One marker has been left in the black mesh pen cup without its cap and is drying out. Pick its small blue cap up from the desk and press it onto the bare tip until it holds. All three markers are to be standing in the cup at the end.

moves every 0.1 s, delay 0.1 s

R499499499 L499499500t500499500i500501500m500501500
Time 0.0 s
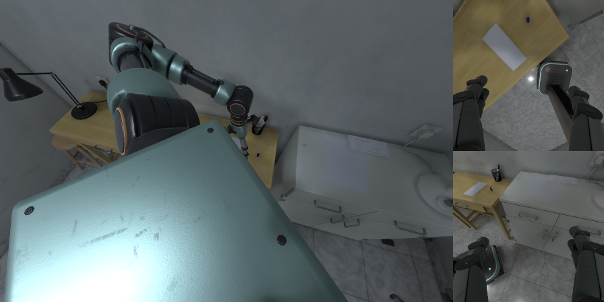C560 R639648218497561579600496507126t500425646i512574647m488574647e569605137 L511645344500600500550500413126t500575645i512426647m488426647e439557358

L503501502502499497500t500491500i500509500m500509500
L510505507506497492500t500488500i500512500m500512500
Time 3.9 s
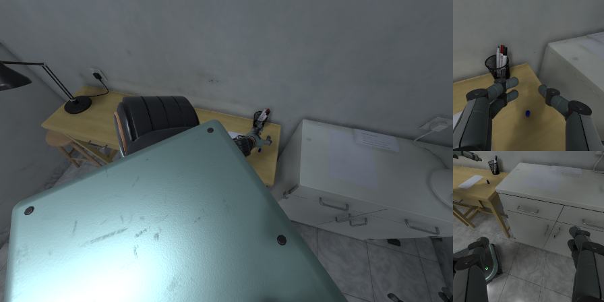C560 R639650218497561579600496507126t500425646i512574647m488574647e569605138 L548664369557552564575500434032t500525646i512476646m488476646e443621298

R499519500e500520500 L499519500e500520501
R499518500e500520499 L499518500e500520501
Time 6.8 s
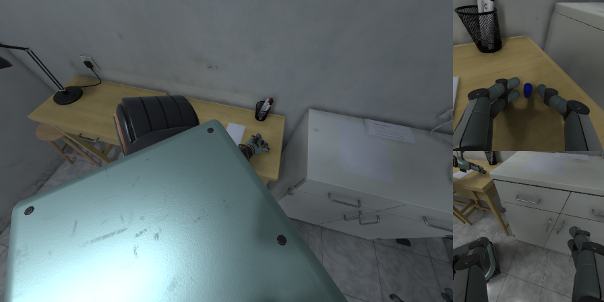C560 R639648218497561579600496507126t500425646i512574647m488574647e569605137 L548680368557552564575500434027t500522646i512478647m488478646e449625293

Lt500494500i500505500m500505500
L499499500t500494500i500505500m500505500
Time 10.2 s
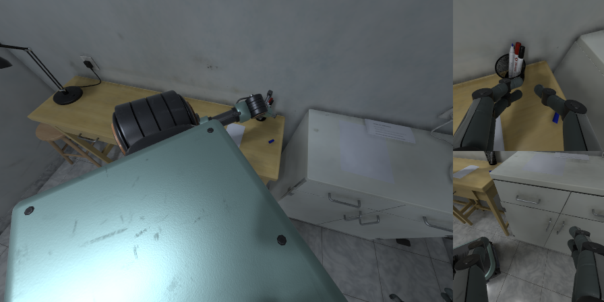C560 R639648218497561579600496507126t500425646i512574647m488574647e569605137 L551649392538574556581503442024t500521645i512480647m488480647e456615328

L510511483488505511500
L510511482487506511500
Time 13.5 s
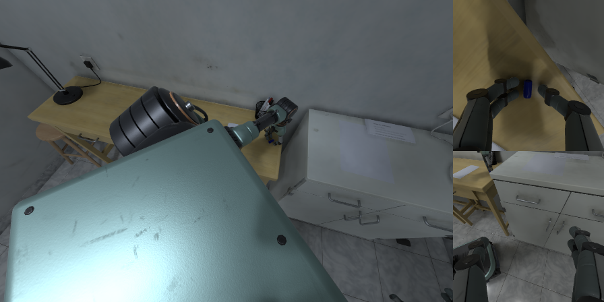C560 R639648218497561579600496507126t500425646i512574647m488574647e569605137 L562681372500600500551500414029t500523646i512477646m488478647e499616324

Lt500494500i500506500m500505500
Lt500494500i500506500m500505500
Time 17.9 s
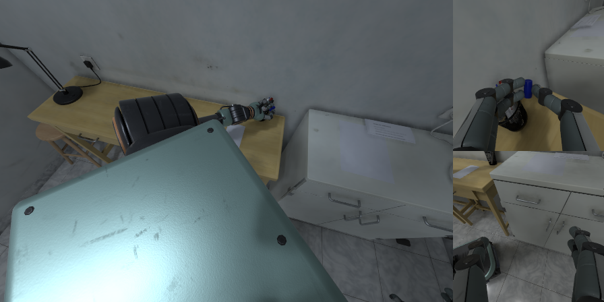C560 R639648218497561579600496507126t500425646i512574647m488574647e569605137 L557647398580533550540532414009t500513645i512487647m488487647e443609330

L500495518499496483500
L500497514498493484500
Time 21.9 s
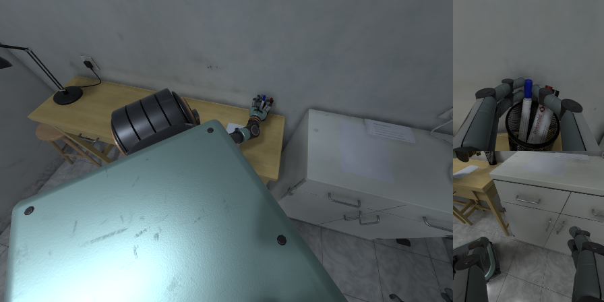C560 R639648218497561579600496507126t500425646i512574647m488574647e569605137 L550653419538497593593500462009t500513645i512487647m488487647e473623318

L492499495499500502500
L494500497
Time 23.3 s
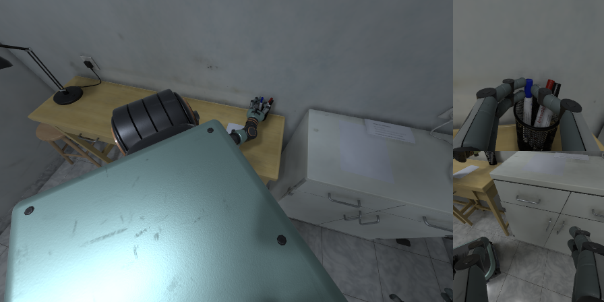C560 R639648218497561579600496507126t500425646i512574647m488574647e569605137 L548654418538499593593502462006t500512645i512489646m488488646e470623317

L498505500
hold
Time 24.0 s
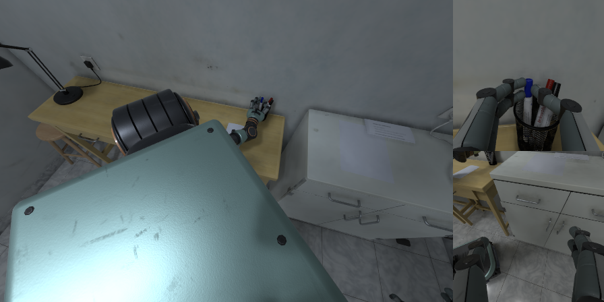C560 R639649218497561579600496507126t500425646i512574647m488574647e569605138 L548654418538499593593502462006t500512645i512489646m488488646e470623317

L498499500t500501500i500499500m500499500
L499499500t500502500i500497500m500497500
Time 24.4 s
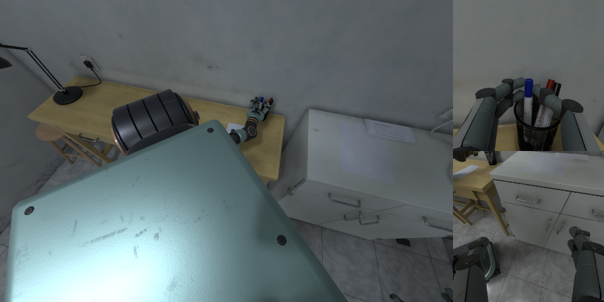C560 R639648218497561579600496507126t500425646i512574647m488574647e569605137 L547654417538500593593502462010t500515646i512487646m488487646e469623316

Lt500503500m500498500
L499498500m500498500
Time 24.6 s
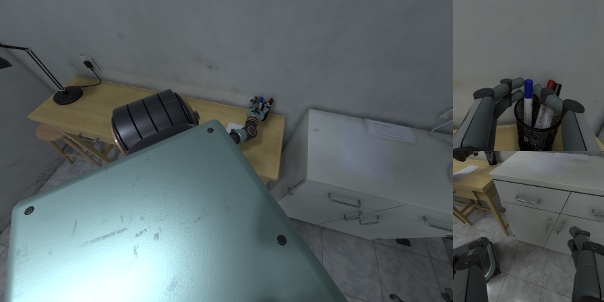C560 R639648218497561579600496507126t500425646i512574647m488574647e569605137 L547654418538500593593502462015t500517646i512485646m488484646e469623316

Li500499500
Li500499500
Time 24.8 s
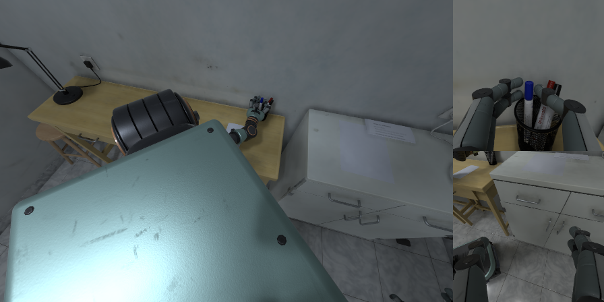C560 R639648218497561579600496507126t500425646i512574647m488574647e569605137 L547654418538500593593502462017t500518646i512483646m488483646e468623316

Lt500501499
hold
Lt500501500
hold
Lt500497500i500504500m500504500
L499499499t500495500
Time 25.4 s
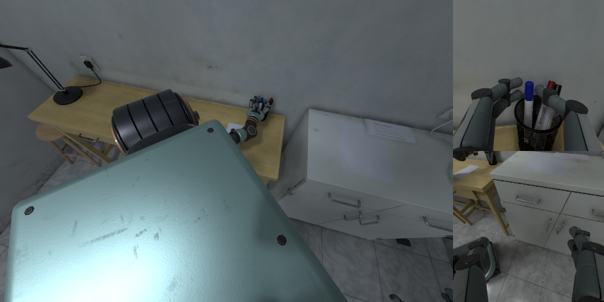C560 R639648218497561579600496507126t500425646i512574647m488574647e569605137 L547654418538500593593502462020t500519645i512482646m488482646e468623316

L500499498i500504500m500504500
Lt500496500i500504500m500504500
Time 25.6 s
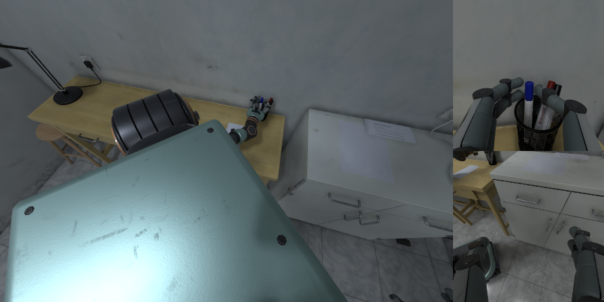C560 R639648218497561579600496507126t500425646i512574647m488574647e569605137 L547654418538500593593502462015t500517645i512485646m488485646e468623316

L499500499t500501500i500505500m500502500
Lt500496498i500503499m500503499
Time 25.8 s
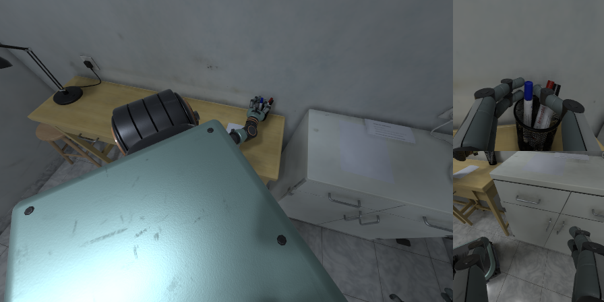C560 R639648218497561579600496507126t500425646i512574647m488574647e569605137 L548654417538500593593502462012t500515646i512486647m488486647e468623316

Lt500486494i500509496m500510496
L499501500t500476489i500514493m500516493
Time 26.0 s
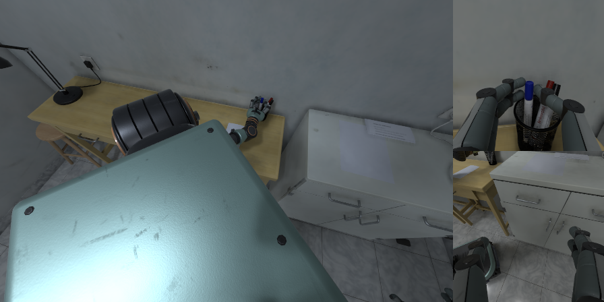C560 R639648218497561579600496507126t500425646i512574647m488574647e569605137 L548654417538500593593502462012t500516646i512488647m488486647e468623316

L499503500t500475488i500517492m500518492
L499505499t500476488i500518492m500519492
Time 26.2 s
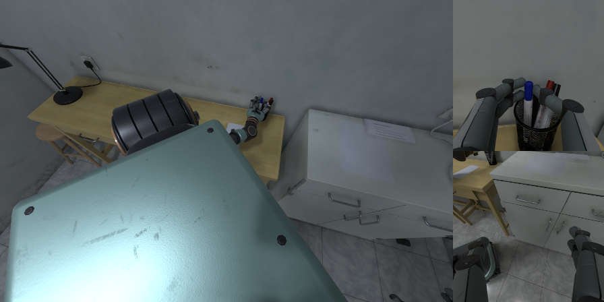C560 R639648218497561579600496507126t500425646i512574647m488574647e569605137 L548654417538500593593502462009t500513645i512488646m488487646e469623316

L499506499m500519491
L499507500
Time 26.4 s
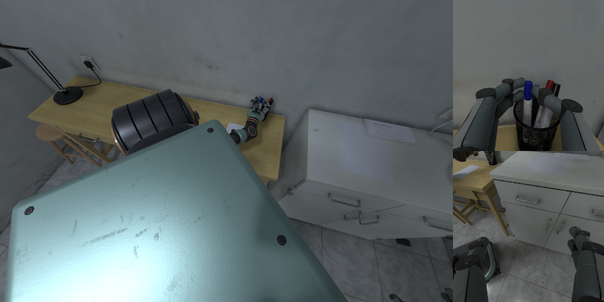C560 R639648218497561579600496507126t500425646i512574647m488574647e569605137 L548654417538500593593502462008t500512645i512488646m488487646e469623316

L498508500
hold
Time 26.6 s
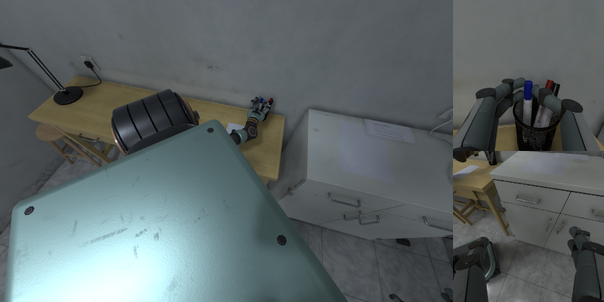C560 R639648218497561580600496507126t500425646i512574647m488574647e569605138 L548654418538499593593502462008t500512645i512488646m488487646e470623317

hold
hold
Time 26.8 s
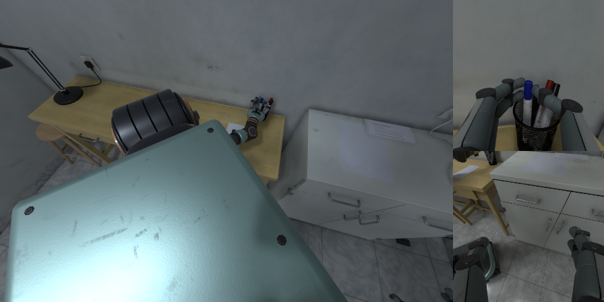C560 R639649218497561580600496507126t500425646i512574647m488574647e569605138 L548654418538499593593502462008t500512645i512488646m488487646e470623317

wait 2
L498509500
L498510500
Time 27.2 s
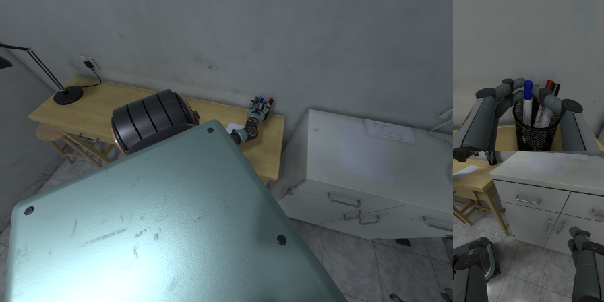C560 R639649218497561580600496507126t500425646i512574647m488574647e569605138 L548654418538499593593502462008t500512645i512488646m488487646e470623317

L498511499
L497512499
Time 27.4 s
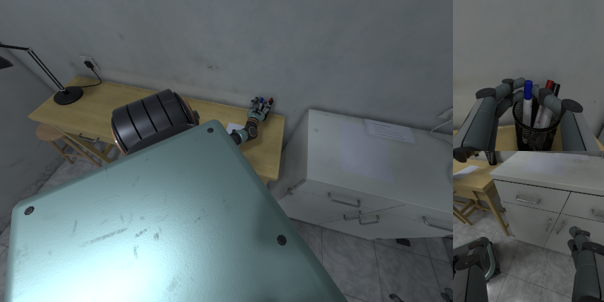C559 R639648218497560580600496507126t500425646i512574647m488574647e569605138 L548654418538498593593502462008t500512645i512488646m488487646e471623317

hold
hold
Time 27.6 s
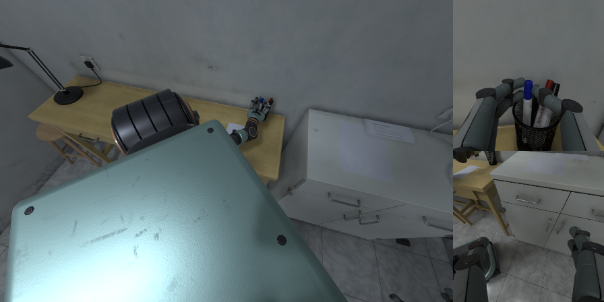C559 R639649218497560580600496507126t500425646i512574647m488574647e569605138 L548654418538498593593502462008t500512645i512488646m488487646e471624317

L497508500
L497504499
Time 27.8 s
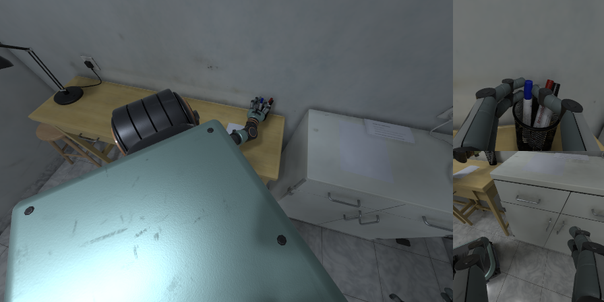C559 R639649218497560580600496507126t500425646i512574647m488574647e569605138 L548654418538498593593502462008t500512645i512488646m488487646e471623317

L498500499
L498497500
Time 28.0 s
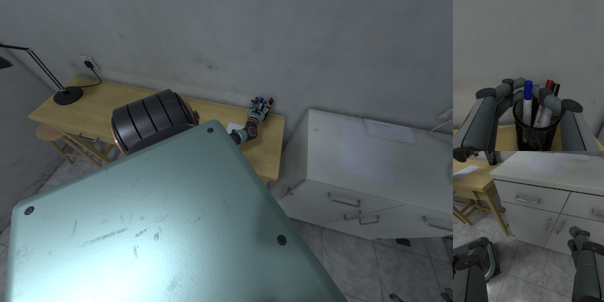C560 R639649218497561580600496507126t500425646i512574647m488574647e569605138 L548654417538499593593502462008t500512645i512488646m488487646e470623317

L498495500
L498492500
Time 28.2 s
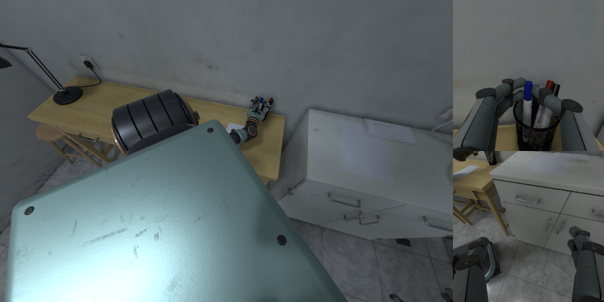C560 R639648218497561579600496507126t500425646i512574647m488574647e569605137 L548653417538500593593502462008t500512645i512488646m488487646e469623316

L498492500
L499495500
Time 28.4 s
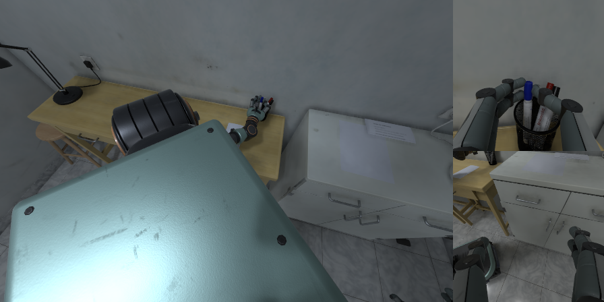C560 R639648218497561579600496507126t500425646i512574647m488574647e569605137 L547652417538500593593502462008t500512645i512488646m488487646e468623316

hold
L500498500
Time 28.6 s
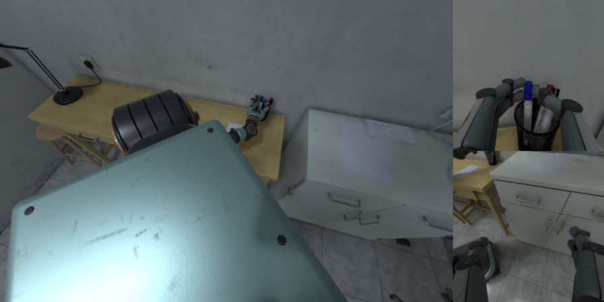C560 R639648218497561579600496507126t500425646i512574647m488574647e569605137 L548651417538500593593502462008t500512645i512488646m488487646e467623316

hold
hold
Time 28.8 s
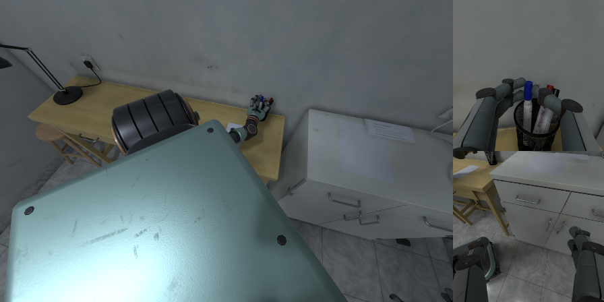C560 R639648218497561579600496507126t500425646i512574647m488574647e569605137 L548651417538500593593502462008t500512645i512488646m488487646e467623316

hold
L498501500t500472483i500523489m500523489
L498503500t500471482i500524488m500524488
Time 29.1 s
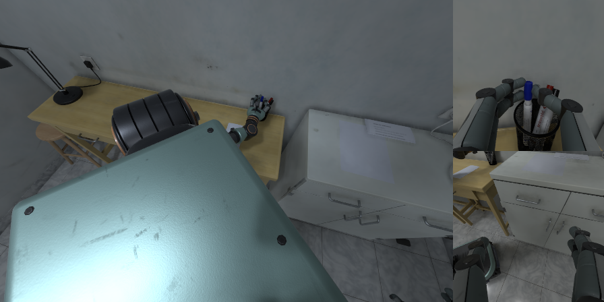C560 R639648218497561579600496507126t500425646i512574647m488574647e569605137 L548651417538500593593502462008t500512645i512488646m488487646e467623316

L499503500t500470482
L499503500499500500500
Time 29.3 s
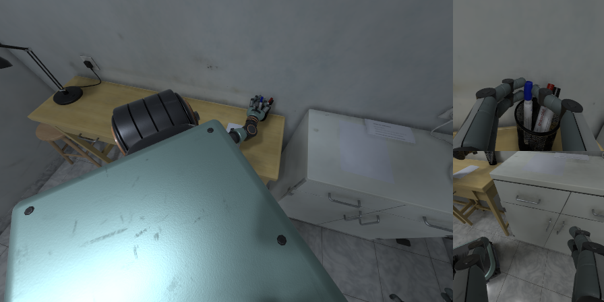C560 R639648218497561579600496507126t500425646i512574647m488574647e569605137 L547652417538500593593502462007t500512644i512488646m488488646e467623316

L499505499
L499507499
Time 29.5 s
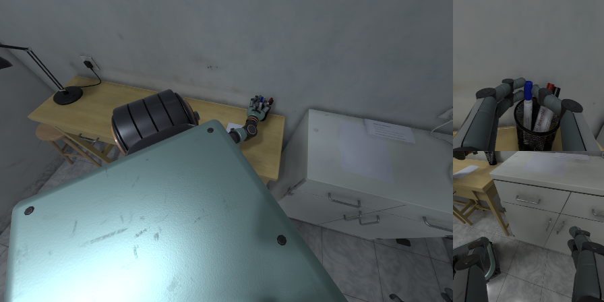C560 R639648218497561579600496507126t500425646i512574647m488574647e569605137 L548652417538501593593502462007t500512644i512488646m488488646e468623317

L498510500498500501500
L498514500497500501500
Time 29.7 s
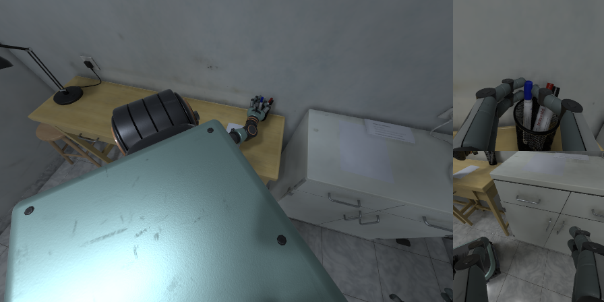C560 R639648218497561580600496507126t500425646i512574647m488574647e569605138 L548653418538500593593502462007t500512644i512488646m488488646e468623317

L498517500496500501500
L498519500496500502500
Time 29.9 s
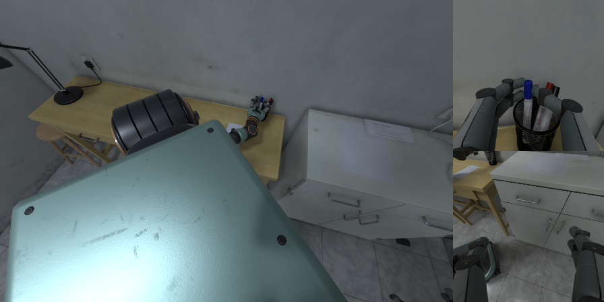C559 R639649218497560580600496507126t500425646i512574647m488574647e569605138 L548653418538501593593501462007t500512644i512488646m488488646e469623318

L498514501497500502500
L497516500
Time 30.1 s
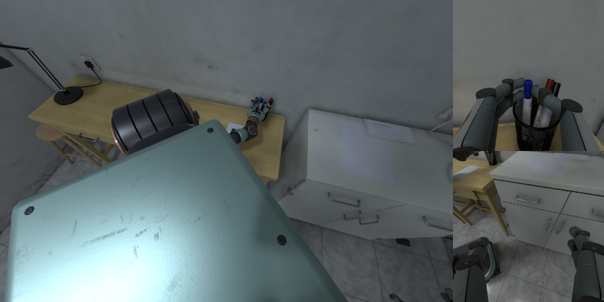C559 R639649218497560580600496507126t500425646i512574647m488574647e569605138 L548655418538502593593502462007t500512644i512488646m488488646e470623318

L497517499496501501500
L497518499
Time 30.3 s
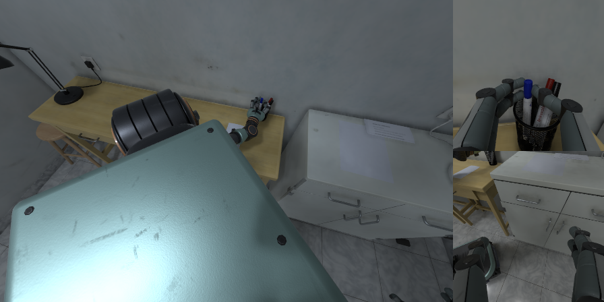C559 R639649219497560580600496507126t500425646i512574647m488574647e570605139 L549655419538503593593502462007t500512644i512488646m488487646e470623318

L497518500
hold
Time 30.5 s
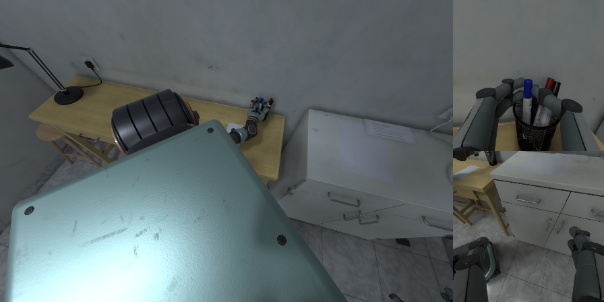C559 R639649219497560580600496507126t500425646i512574647m488574647e570605139 L549655419538503592592502462007t500512644i512488646m488487646e470623319

hold
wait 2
L497518498496500502500
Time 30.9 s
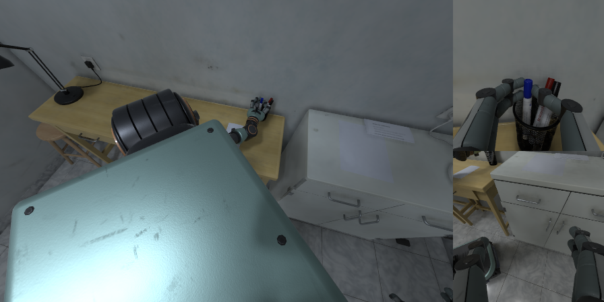C559 R639648219497560580600496507126t500425646i512574647m488574647e570605139 L549655419538503592592502462007t500512644i512488646m488487646e470623319

L497518498495500502500
L496519498494500502500
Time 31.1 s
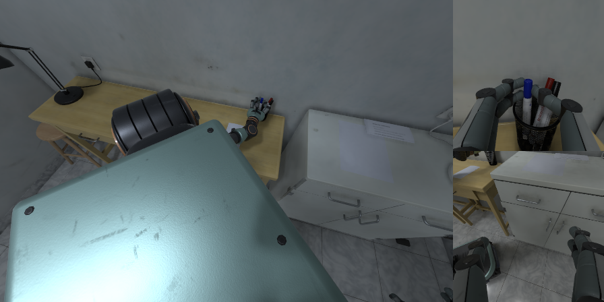C559 R639648219497560580600496507126t500425646i512574647m488574647e570605139 L549655419538504592592502462007t500512644i512487646m488487646e470623319

L496519498
L496519498495500502500
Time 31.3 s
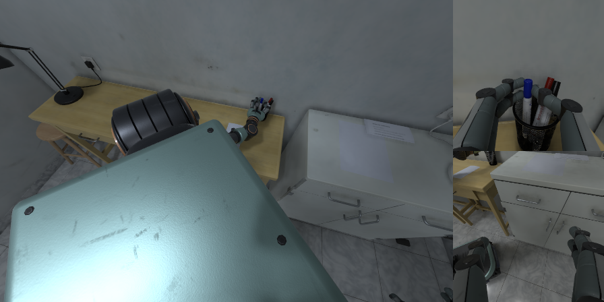C559 R639648219497560580600496507126t500425646i512574647m488574647e570605139 L549655419538506592592502462007t500512644i512487646m488487646e470623319

L496520498495500502500
L496520498
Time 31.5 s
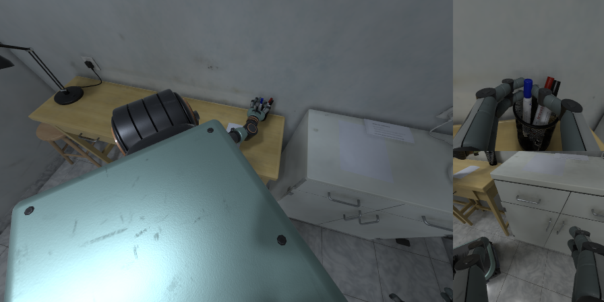C559 R639648219497560580600496507126t500425646i512574647m488574647e570605139 L549655419538507592592502462007t500512644i512487646m488487646e469623319

hold
hold
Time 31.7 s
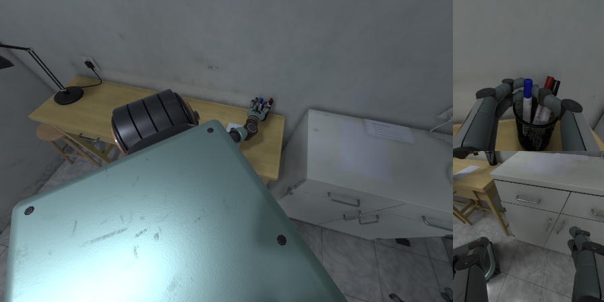C559 R639648219497560580600496507126t500425646i512574647m488574647e570605139 L549655419538508592592503462007t500511644i512487646m488487646e469623319

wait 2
L496516499497500500500
L497512500498500500500
L497507501500500500500
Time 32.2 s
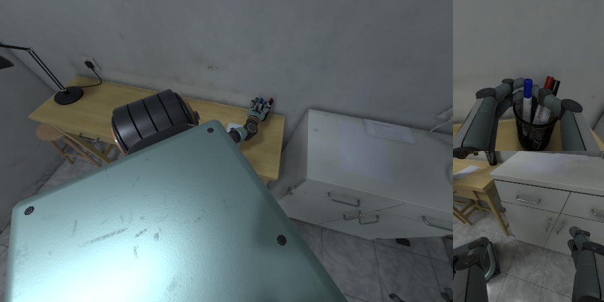C559 R639648219497560580600496507126t500425646i512574647m488574647e570605139 L548655418538507592592502462007t500512644i512488646m488487646e469623319

L497503501501500499500
L498499500501500499500
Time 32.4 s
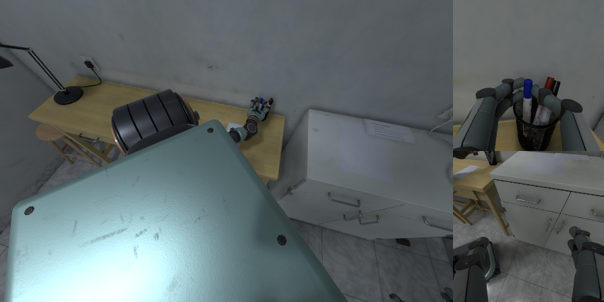C559 R639648218497561580600496507126t500425646i512574647m488574647e569605138 L548655418538507592592502462007t500512644i512487646m488487646e468623318

L498496500501500499500
L498493500502500499500
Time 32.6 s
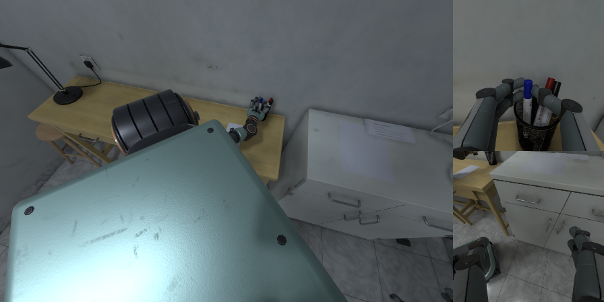C560 R639648218497561579600496507126t500425646i512574647m488574647e569605137 L548655417538505592592502462007t500512644i512487646m488487646e467623317

L499491500
L499493499
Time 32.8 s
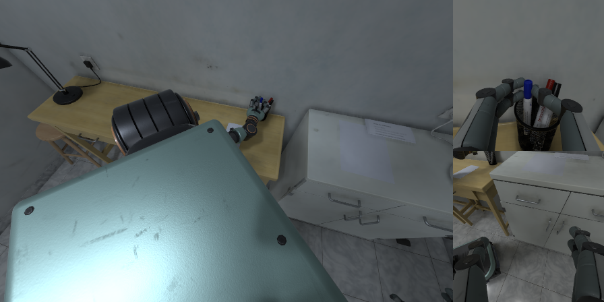C560 R639648218497561579600496507126t500425646i512574647m488574647e569605137 L547653417538504592592502462007t500512644i512487646m488487646e467623317

L499495499
L499497500
